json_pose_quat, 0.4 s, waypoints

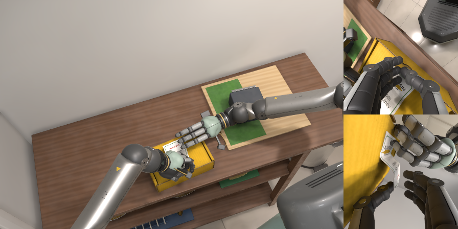R 550 12 127, 14 99 -9, -43 15 89, 17, tips 0 -20 144, 23 14 146, 0 15 147, -23 14 146. L 466 56 93, -6 -50 -86, -38 81 -44, 0, tips 0 8 145, 23 -5 146, 0 -7 148, -23 -3 145. Base. Camera 70 283 1226, 46 -23 -86, -54 -84 -6
{"right": {"position": [0.550, 0.012, 0.127], "rotation": [0.202, -0.117, 0.730, 0.642], "gripper": 0.017, "thumb": [0.000, -0.020, 0.144], "index": [0.023, 0.014, 0.146], "middle": [0.000, 0.015, 0.147], "ring": [-0.023, 0.014, 0.146]}, "left": {"position": [0.466, 0.056, 0.093], "rotation": [0.081, 0.179, -0.949, 0.247], "gripper": 0.000, "thumb": [0.000, 0.008, 0.145], "index": [0.023, -0.005, 0.146], "middle": [0.000, -0.007, 0.148], "ring": [-0.023, -0.003, 0.145]}, "base": [0.000, 0.000, 0.000]}

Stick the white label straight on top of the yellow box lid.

{"right": {"position": [0.575, 0.008, 0.129], "rotation": [0.201, -0.117, 0.731, 0.642], "thumb": [0.000, -0.021, 0.146], "ring": [-0.023, 0.015, 0.147]}, "left": {"position": [0.466, 0.057, 0.087], "rotation": [0.086, 0.181, -0.949, 0.244], "thumb": [0.000, 0.005, 0.144], "middle": [0.000, -0.003, 0.146], "ring": [-0.023, -0.003, 0.146]}}
